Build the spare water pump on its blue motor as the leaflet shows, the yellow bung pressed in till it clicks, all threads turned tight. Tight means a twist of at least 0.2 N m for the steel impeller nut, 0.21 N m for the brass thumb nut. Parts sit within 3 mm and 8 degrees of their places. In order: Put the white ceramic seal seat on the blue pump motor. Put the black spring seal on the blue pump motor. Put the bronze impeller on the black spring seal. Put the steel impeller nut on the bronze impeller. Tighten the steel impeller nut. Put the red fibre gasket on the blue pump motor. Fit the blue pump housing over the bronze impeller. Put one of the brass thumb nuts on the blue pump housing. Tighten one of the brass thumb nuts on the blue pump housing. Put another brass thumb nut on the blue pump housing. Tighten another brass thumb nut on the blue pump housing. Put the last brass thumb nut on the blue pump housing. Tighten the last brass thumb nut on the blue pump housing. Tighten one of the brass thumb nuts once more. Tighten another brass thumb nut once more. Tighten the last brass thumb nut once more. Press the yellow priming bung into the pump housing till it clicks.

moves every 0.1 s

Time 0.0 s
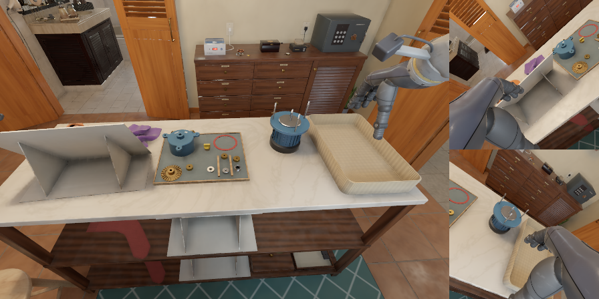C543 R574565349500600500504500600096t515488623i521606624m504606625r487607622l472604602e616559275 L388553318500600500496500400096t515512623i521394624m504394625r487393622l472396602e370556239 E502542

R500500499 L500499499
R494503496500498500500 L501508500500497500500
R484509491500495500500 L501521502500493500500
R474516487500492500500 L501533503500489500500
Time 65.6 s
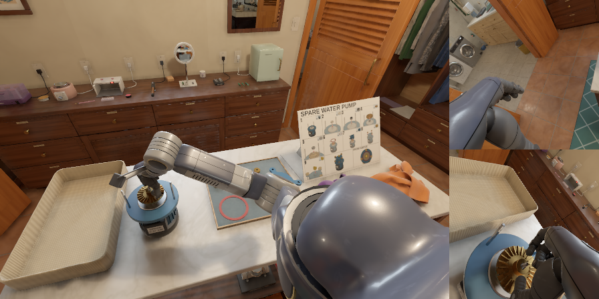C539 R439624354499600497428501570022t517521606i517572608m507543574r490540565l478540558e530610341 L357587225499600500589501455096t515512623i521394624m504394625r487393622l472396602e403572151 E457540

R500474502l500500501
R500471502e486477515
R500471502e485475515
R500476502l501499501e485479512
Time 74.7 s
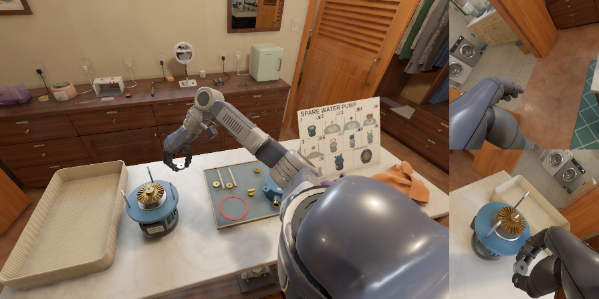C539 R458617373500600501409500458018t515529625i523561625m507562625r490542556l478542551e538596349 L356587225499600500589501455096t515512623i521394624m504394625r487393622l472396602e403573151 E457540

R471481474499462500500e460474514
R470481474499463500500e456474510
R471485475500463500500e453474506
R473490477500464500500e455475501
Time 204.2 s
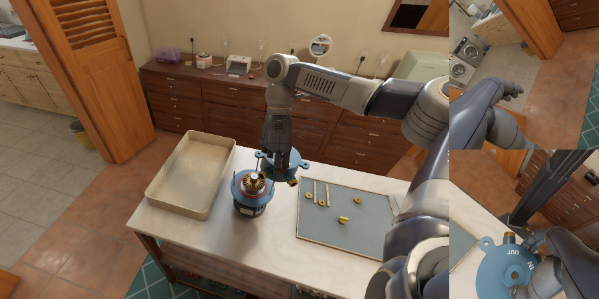C545 R536608353514597518484520403061t514512624i524589626m505587625r490543556l478542551e586550322 L374586298500600500554501416096t515512623i521394624m504394625r487393622l472396602e376571211 E488545

B506512500
B506511500
B506510500
B506510500
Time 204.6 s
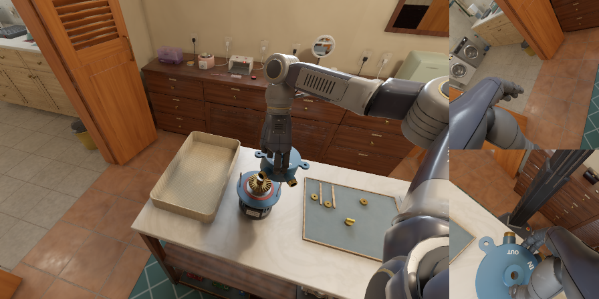C545 R536608353514597518485520403061t514513624i524589626m505587625r490543556l478542551e586550322 L374586298500600500554500416096t515512623i521394624m504394625r487393622l472396602e376571211 E488545

B506510500
B505509500
B505508500
B504508500
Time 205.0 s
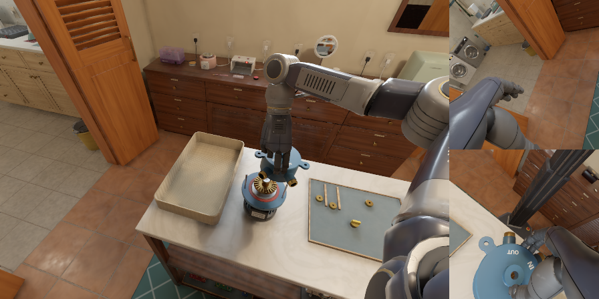C545 R536608353514597518484520403061t514513624i524589626m505587625r490543556l478542551e586550322 L374586298500600500554500416096t515512623i521394624m504394625r487393622l472396602e376571211 E488545

B504507500
B504507500
B504506501
B503506500
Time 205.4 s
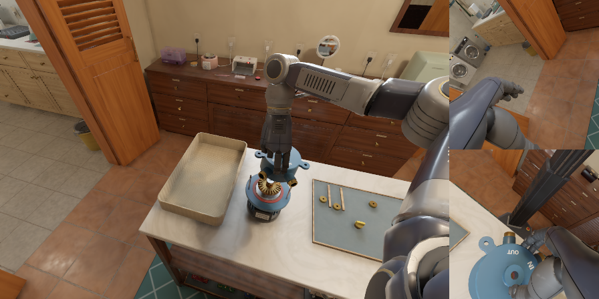C545 R536608353514597518484520403061t514513624i524589626m505587625r490543556l478542551e586550322 L373586298500600500554501416096t515512623i521394624m504394625r487393622l472396602e376571211 E488545

B503505500
B503505500
B502504500
B501503500
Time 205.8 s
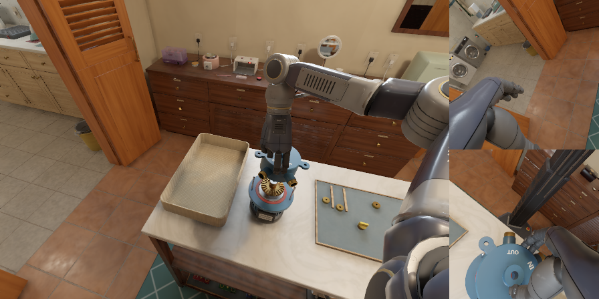C545 R536608353514597518484520403061t514513624i524589626m505587625r490543556l478542551e586550322 L374586298500600500554500416096t515512623i521394624m504394625r487393622l472396602e376571211 E488545

B501502500
B501502500
Rm501477496
hold
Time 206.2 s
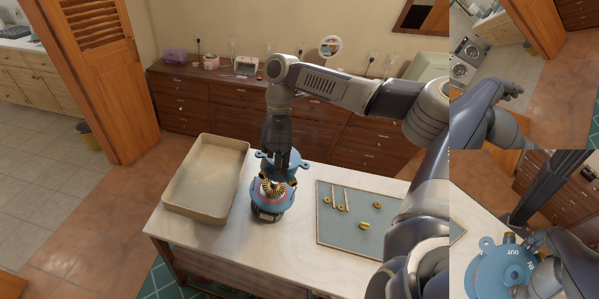C545 R536608353514597518484520403061t514513624i524589626m506587625r490543556l478542551e586550322 L374586298500600500554501416096t515512623i521394624m504394625r487393622l472396602e376571211 E488545

hold
hold
R501509501
R501519501
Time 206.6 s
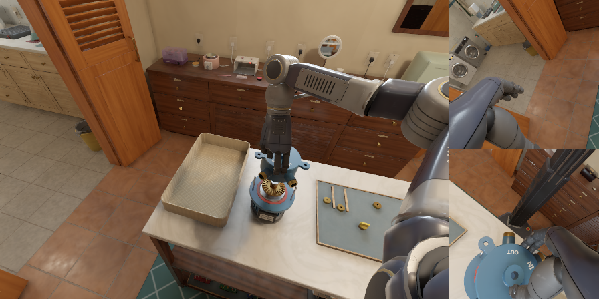C545 R536610353514597519484521403061t514513624i524589626m506587626r490543556l478542551e586551322 L373586298500600500554501416096t515512623i521394624m504394625r487393622l472396602e376571211 E488545

R501521501500501500500
R500516502e499501501
R500508502e499496500
R500501501e498492500 L501501501
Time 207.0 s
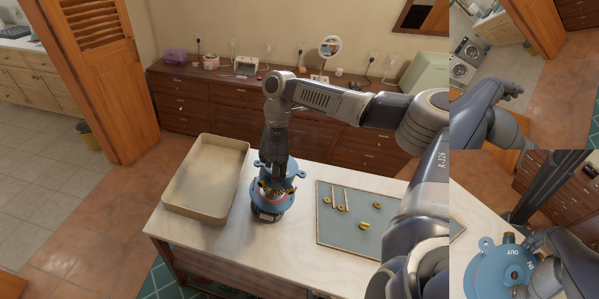C545 R537618353514597518484520403061t514513624i524589626m506587626r490543556l478542551e587555323 L373586298500600500554500416096t515512623i521394624m504394625r487393622l472396602e376571211 E488545

R500498501e498491500
Re498491500
hold
hold
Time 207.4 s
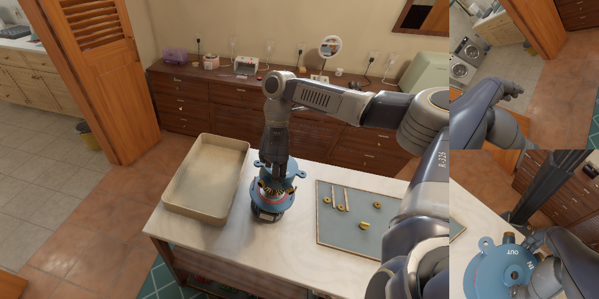C545 R537618353514597518484520403061t514513624i524589626m506587626r490543556l478542551e587554323 L373586298500600500554501416096t515512623i521394624m504394625r487393622l472396602e376571211 E488545

R499501503500501498500
R498505503499501496500
R498507503499501496500
R499508503499501496500t506545485i497473496m500476495
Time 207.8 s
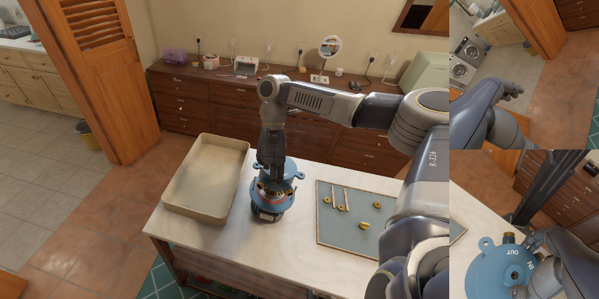C545 R536621353519597517483520403061t514513624i524589626m506587626r490543556l478542551e584556324 L373586298500600500554500416096t515512623i521394624m504394625r487393622l472396602e376571211 E488545

R500510502500501498500
R500511501
R500511501e498497501
R500510502e498498501
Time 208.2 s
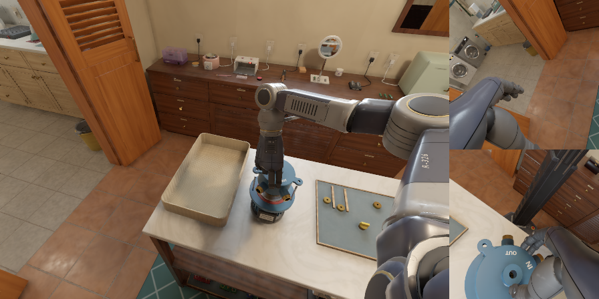C545 R536626353520597516483520403031t514531621i522575624m506579625r490543556l478542551e583558325 L374586298500600500554501416096t515512623i521394624m504394625r487393622l472396602e376571211 E488545

R500509503e498498501
R501515503t503521491i500483496m499481494e498499501
R501515503t500511497i500485496m499485495e498498501
R501510503t496478513i502504503m500503505r501497510l501497509
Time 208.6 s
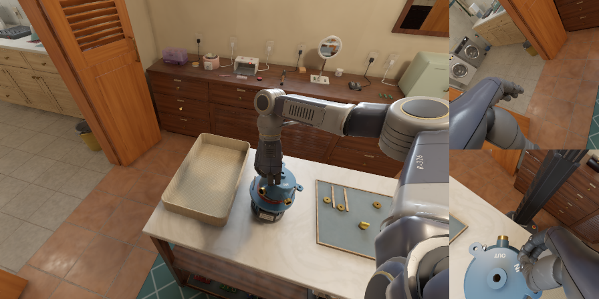C545 R536630354520597517483520404000t519557613i523562623m505553618r490543556l478542551e583560326 L374586298500600500554501416096t515512623i521394624m504394625r487393622l472396602e376571211 E488545

Rt496479512i501502502m501507507
Rt497484510i501501502m501505506
Rt499498503i500497501m501500503
Rt500504500i500496500m500499502
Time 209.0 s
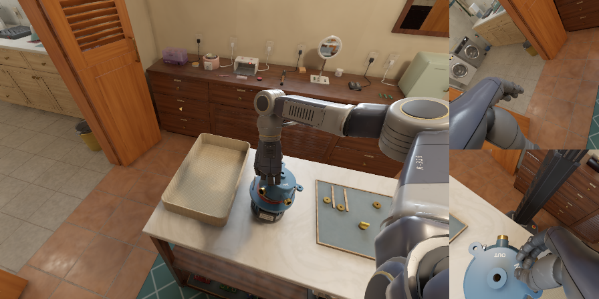C545 R536630354520597517483520404005t515539625i523562626m506556624r491540566l479539560e583560326 L374586298500600500554501416096t515512623i521394624m504394625r487393622l472396602e376571212 E488545

Rt500505500i500494500m500497502
R502501503i500495500m500497501 L502501503
R502496503t500502500i500495500m500496501
R502491503500501501500t500491500i500502500m500507500
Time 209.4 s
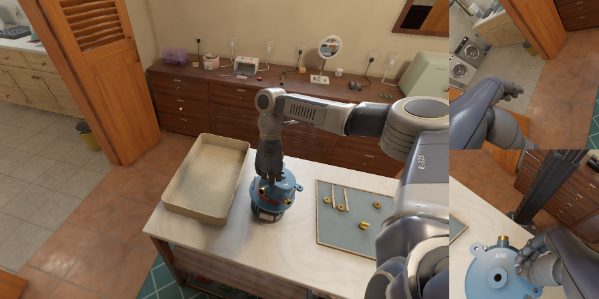C545 R537629354520597517483520404000t515542625i524556626m506552626r491540566l479539560e583560326 L374586298500600500554501416096t515512623i521394624m504394625r487393622l472396602e376571211 E488545

R503492504499505503500t500483500i500512500m500516500
R505495504497510505500t500476500i500520500m500522500
R506498505496515507500t500474500i500524500m500525500
R507501507497518509500t500473499i500525499m500526499e516499490
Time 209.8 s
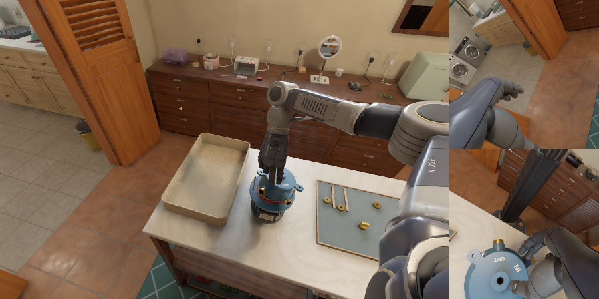C545 R538626354514599510464514408052t515514625i524580626m506580626r491540566l479539560e587561324 L374586298500600500554501416096t515512623i521394624m504394625r487393622l472396602e376571211 E488545

R507502507497519510500t500480499i500519499m500520499
R508502506498519510500i500511500
R508503506499519510500m500504500
R508503506500519510500t500498500
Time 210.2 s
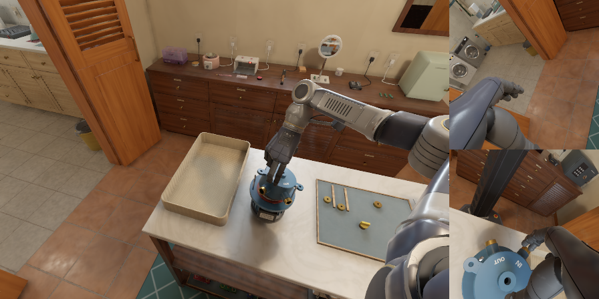C545 R541625356501600505438505422083t515498624i524596626m506596625r491540566l479539560e595564318 L374585298500600500554501416096t515512623i521394624m504394625r487393622l472396602e375570212 E488545

R508503506500518510500e524502478
R507503505500514508500
R504503504500508504500
hold
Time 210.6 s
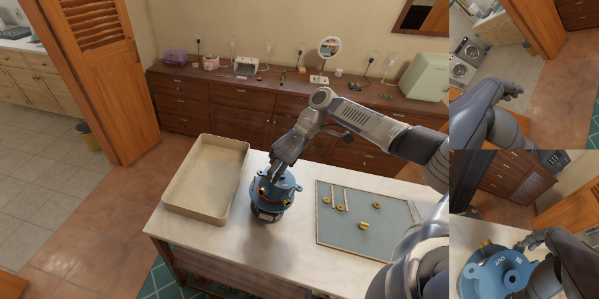C545 R542628357493600506425498434083t515498624i524596626m506596625r491540566l479539560e601569312 L373586298500600500554501416096t515512623i521394624m504394625r487393622l472396602e375572211 E488545

hold
hold
hold
hold
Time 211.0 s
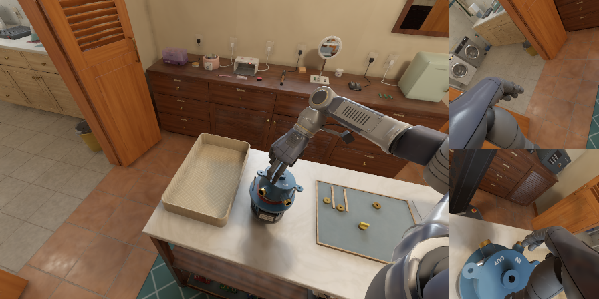C545 R542627356493600506425499434083t515498624i524596626m506596625r491540566l479539560e602569312 L374586298500600500554501416096t515512623i521394624m504394625r487393622l472396602e376572211 E488545

hold
hold
hold
R502502504
L501501502
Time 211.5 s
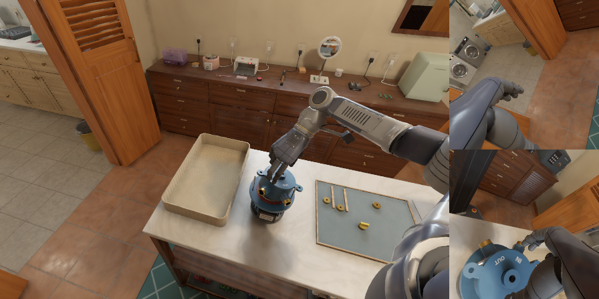C545 R543627357493600506425499434083t515498624i524596626m506596625r491540566l479539560e602569312 L373586298500600500554501416096t515512623i521394624m504394625r487393622l472396602e376572211 E488545

hold
hold
R499506502
R497511502
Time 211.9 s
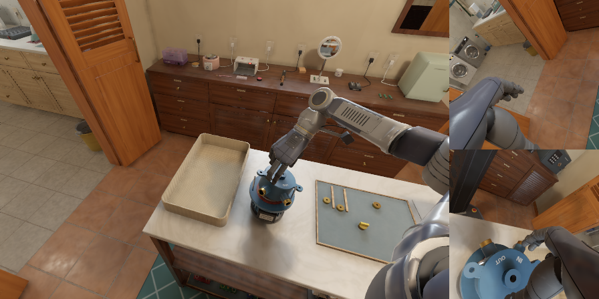C545 R542629356493600506425499434083t515498624i524596626m506596625r491540566l479539560e601569312 L373586298500600500554501416096t515512623i521394624m504394625r487393622l472396602e376572211 E488545

R497513502
R497513502501500501500
R498511502
R499509502
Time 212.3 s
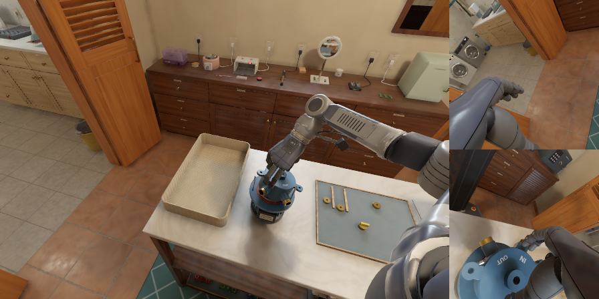C545 R541633356492599507425499434083t515498624i524596626m506596625r491540566l479539560e601572312 L373586298500600500554501416096t515512623i521394624m504394625r487393622l472396602e376572211 E488545

R499509503
R499508503
hold
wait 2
Rt500505500i500496500m500495500
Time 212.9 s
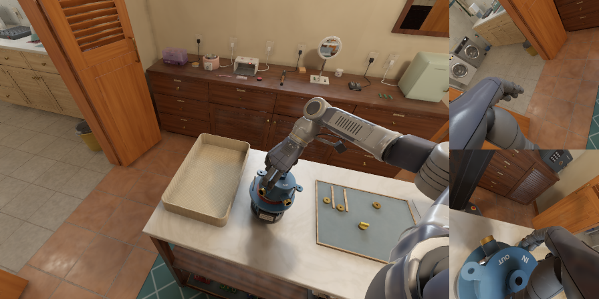C545 R540635356492599507425499434083t515498624i524596626m506596625r491540566l479539560e601574312 L373586298500600500554501416096t515512623i521394624m504394625r487393622l472396602e376572211 E488545

hold
Rt500505500i500496500m500495500
Rt500505500i500496500m500495500
Rt500505500i500496500m500495500
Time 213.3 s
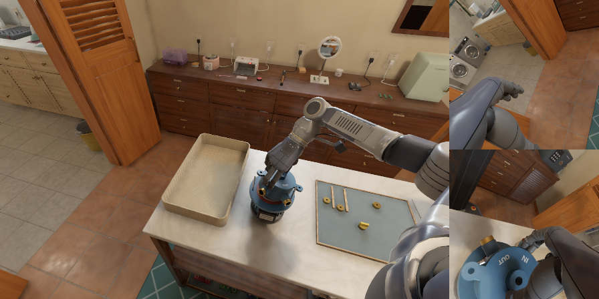C545 R540635356492599507425499434072t515503624i524590626m506589625r491540566l479539560e601574312 L373586298500600500554501416096t515512623i521394624m504394625r487393622l472396602e376572211 E488545

Rt500499500i500496500m500495500
Ri500496500m500499500
Rt500509500i500497500m500496500
Rt501529498i499489500m500488498r500500498l500500498
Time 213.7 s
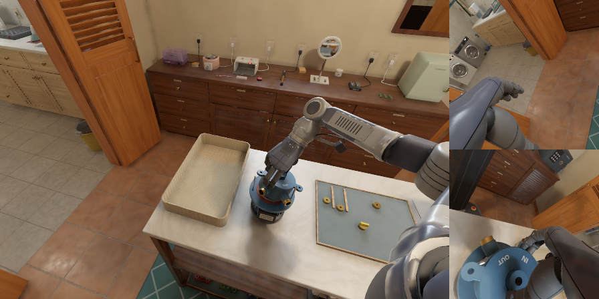C545 R540635356492599507425499434067t515505624i524587626m506586625r491540566l479539560e601574312 L373586298500600500554501416096t515512623i521394624m504394625r487393622l472396602e376572211 E488545

Rt503546491i498480498m499479495r500500497
R501502503t504549488i498476497m499476494l501500497
Rt504549486i498474496m499474493r500500497
Rr500500497l501501497
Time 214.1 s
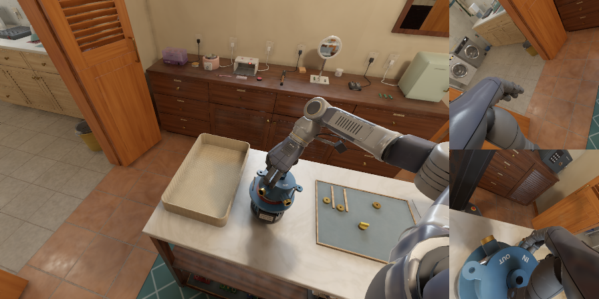C545 R540635356492599507425498434064t514508625i524586625m506586625r491540562l479539556e601574312 L373586298500600500554501416096t515512623i521394624m504394625r487393622l472396602e376572211 E488545

hold
Rr499500497l500500498
Rl500500498
Rt505548487r500501497l500500498
R500501503
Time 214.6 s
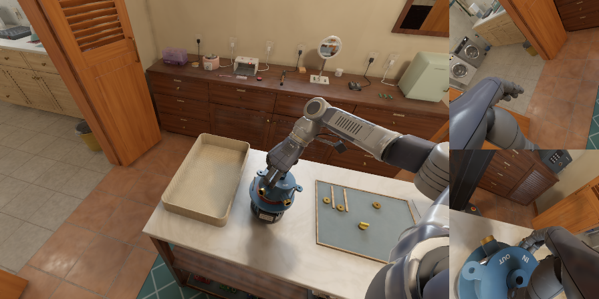C545 R540635356492599506425498434064t514508624i524586625m506586625r490540558l479540553e600574312 L373586298500600500554501416096t515512623i521394624m504394625r487393622l472396602e376572211 E488545

R500498503r500501498l500501498e504488499
R500496503
R500493503
R500490502r499502499l500501500
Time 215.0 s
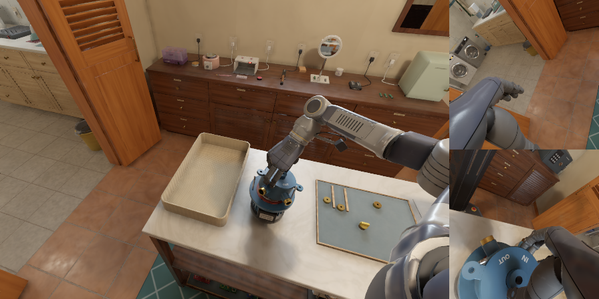C545 R540634355492599506425498434064t515507624i524586625m506586625r490541557l478541551e601572312 L373585298500600500554500416096t515512623i521394624m504394625r487393622l472396602e375571211 E488545

R500488502
R500488503
R500484503
R500487502
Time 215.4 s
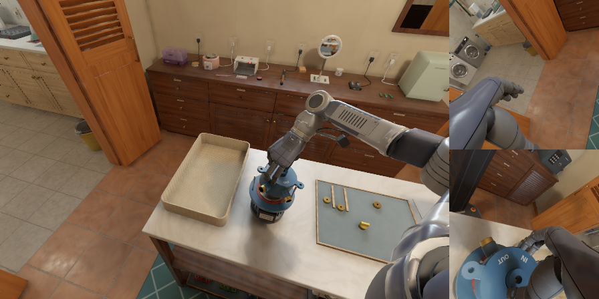C545 R540629356491599507425498434059t515510624i524583625m505583625r490543556l478542551e601570312 L373585297500600500554501416096t515512623i521394624m504394625r487393622l472396602e375571211 E488545

R501495502500500499500t505550484i497474495m501474493
Rt503530486i498474492m500481496
R503507504t501513495i499485496m500486498
Rt496477512i502507504m501510508r501497510l501497508
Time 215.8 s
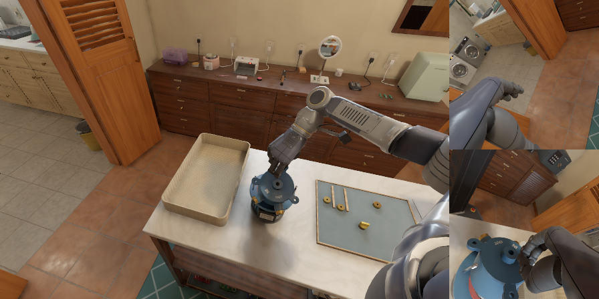C545 R540627356492599507425499434000t519554614i522560622m505551618r490543556l478542551e602569312 L374586298500600500554501416096t515512623i521394624m504394625r487393622l472396602e376571212 E488545

Rt496481511i502503503m501507508
Rt497486508i501501502m501504505r500499508
Rt499500502i500496500l500500502
R501502502t500504500i500495500m500495500 L501501501
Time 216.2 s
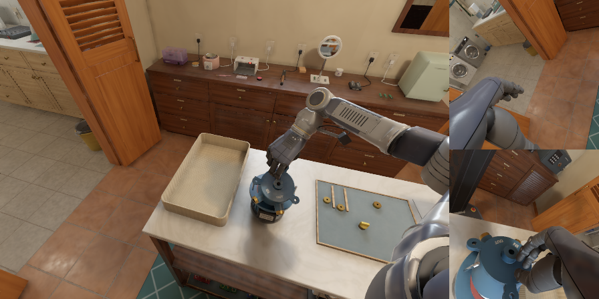C545 R540628356492599507425499434007t515538624i523562625m507557625r490540566l479539559e601569312 L373586298500600500554501416096t515512623i521394624m504394625r487393622l472396602e376571211 E488545

Rt500504500i500495500m500495500
Rt500499500i500498500m500502500
R502497504t500495500 L502501503
R502491504
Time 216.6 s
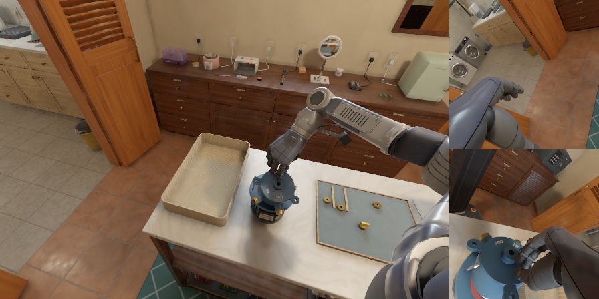C545 R540627356492599507425499434004t515539624i524558625m507557625r490540566l479539559e601569312 L374585298500600500554501416096t515512623i521394624m504394625r487393622l472396602e376571211 E488545

R501486504
R501483502
R501482502e505482496
R501485502
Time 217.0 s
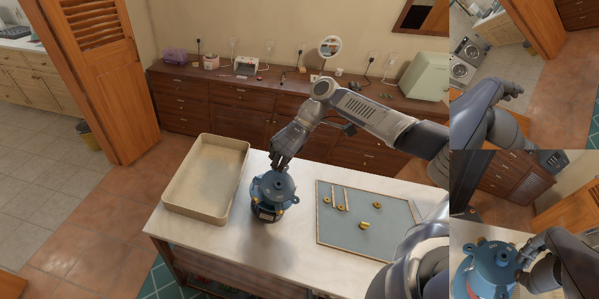C545 R540619356492599507425499434008t515536624i524558625m507558625r490540566l479539559e602566312 L374586298500600500554501416096t515512623i521394624m504394625r487393622l472396602e376571211 E488545

R500492502
R501498503
hold
hold
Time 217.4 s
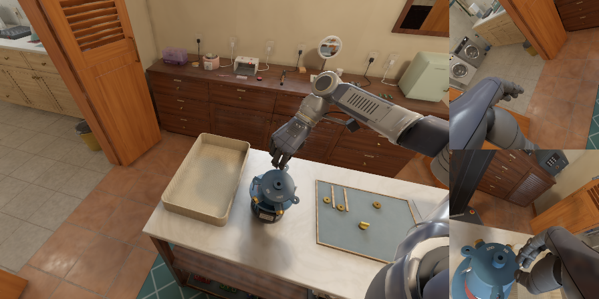C545 R540617356492599507425499434008t515536624i524558625m507558625r490540566l479539559e602564312 L374586298500600500554501416096t515512623i521394624m504394625r487393622l472396602e376571211 E488545

hold
Rt500496501i500505501m499499499
Rt499484503i499519504m498490488
Rt500468502i498534502m499483470
Rt501461498i495538497m501487460
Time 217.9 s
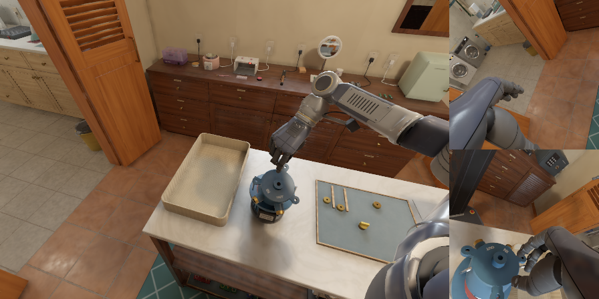C545 R540617356492599507425499434029t514519627i523579629m505546610r490540566l479539559e602564312 L374586298500600500554501416096t515512623i521394624m504394625r487393622l472396602e376571211 E488545

Rt501469496i495527495m501498465
Ri494514496
hold
Rm500500498
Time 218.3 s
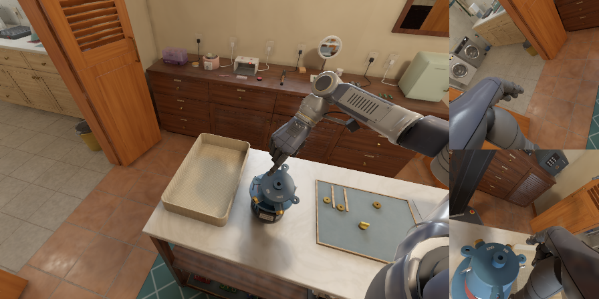C545 R540617356492599507425499434072t515489623i516606624m506544575r490540566l479539559e602564312 L374586298500600500554501416096t515512623i521394624m504394625r487393622l472396602e376571211 E488545

hold
Re503504497 Le505507488
Re502519497
Re500528497
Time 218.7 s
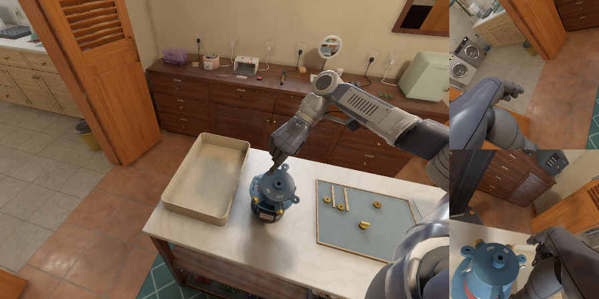C545 R540616356492599507425499434072t515488623i515606624m506544574r490540566l479539559e602569312 L374585298500600500554501416096t515512623i521394624m504394625r487393622l472396602e376571211 E488545

Re498528497
Re495529498
Re492529499
Re490528499
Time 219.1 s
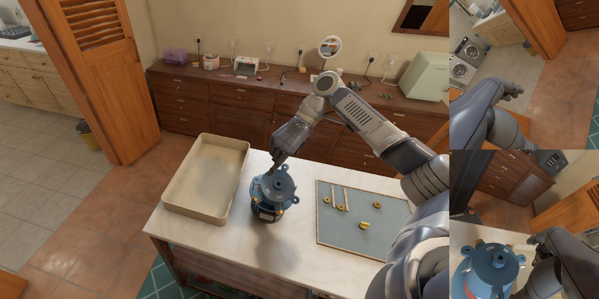C545 R540617356492599507425499434072t515488623i515606624m506544574r490540566l479539559e599583311 L374586298500600500554501416096t515512623i521394624m504394625r487393622l472396602e376571211 E488545

Re488526500
Re485526501
R500502503500502500500t500508501i500496501e487523499
R501502501498512501500t500516501i500488502e499518490
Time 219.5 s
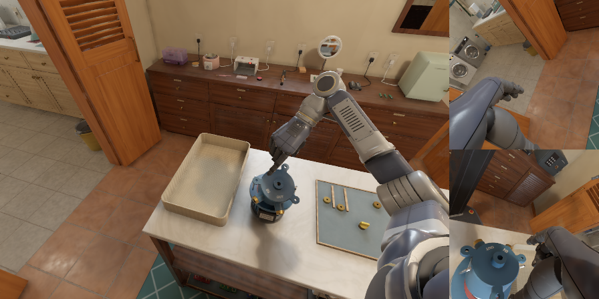C545 R540617356492599507424499435069t515490624i515605624m506544574r490540566l479539559e593594312 L374585298500600500554501416096t515512623i521394624m504394625r487393622l472396602e376571211 E488545

R501502498496524503500t500515501i500488502
R501503497496531505500t500512500i500487500
R501503496497534505500t500512500i500489500
R501502496497535506500t500512500i500490500e509526464
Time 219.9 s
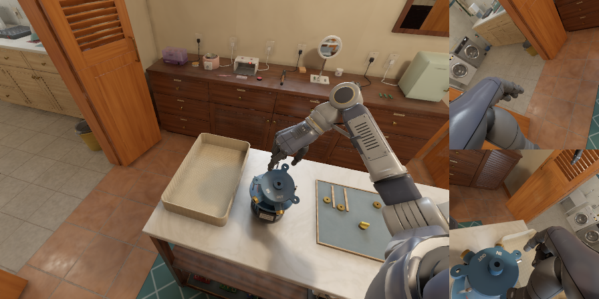C545 R540617354489599506404491473042t515509625i515587626m506544574r490540566l479539559e596604301 L374585298500600500554501416096t515512623i521394624m504394625r487393622l472396602e376571211 E488545

R500502496498535506500t500505500i500489500e505527461
R500503495499535506500t500503500i500496500e499529460
R500503495500535507500t500502500i500496500e493530459
R500503495500535507500t500499500e487530460
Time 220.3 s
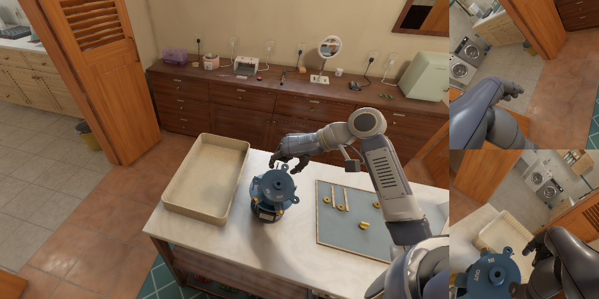C545 R540617351484598512405482526031t515516625i515579626m506544574r490540566l479539559e596616284 L374586298500600500554501416096t515512623i521394624m504394625r487393622l472396602e376571212 E488545

R500503495501535506500t501510499i501487498m500500498r500500498l500500499e480530461
R500503495502535506500t500501500i500499500m501500500r500499500l501500500e472530463
R500503495503535505500m500500501r500500501e464530465
R499503495504535505500m500500501r500500501l500500501e453529468
